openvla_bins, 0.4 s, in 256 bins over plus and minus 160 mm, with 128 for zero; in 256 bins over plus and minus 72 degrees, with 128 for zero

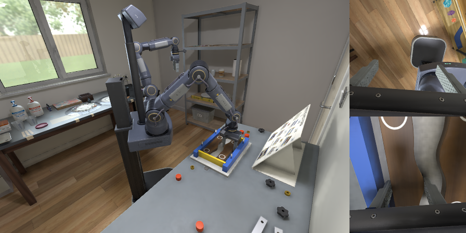R 336 188 966, 6 89 44, -75 -26 62, 58. L 11 -408 1363, 6 90 44, 21 42 -88, 110. Base. Camera 653, -6 -89 -44

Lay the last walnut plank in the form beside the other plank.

128 130 129 128 128 128 168 128 128 128 128 128 128 255 128 128 128
